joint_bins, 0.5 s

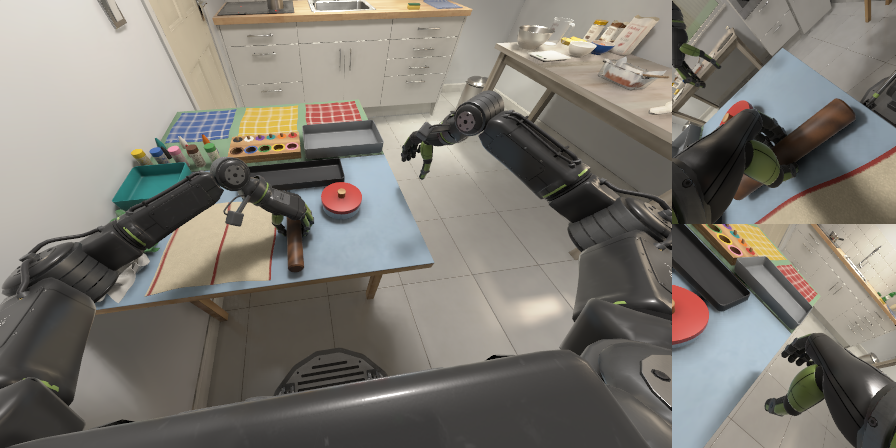R joints 65 54 -55 88 65 -68 16, 589 -309 108, 0 0 -100, 97 22 0, 70, tips 15 4 125, 21 90 126, 4 89 126, -12 90 122, -27 91 108. L joints 64 32 -70 89 94 -68 -46, 466 50 20, 0 0 -100, 6 100 0, 32, tips 16 -22 124, 20 -69 126, 4 -69 125, -12 -69 122, -28 -66 110. Torso joints 337. Base. Camera 97 -12 518, 60 -8 -79, -14 -99 0

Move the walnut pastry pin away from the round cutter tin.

128 128 128 128 128 128 128 186 128 128 128 128 128 128 128 128 128 128 128 128 128 128 128 141 130 128 134 136 122 137 47 127 127 127 128 128 128 128 128 128 128 128 128 128 128 128 128 128 128 128
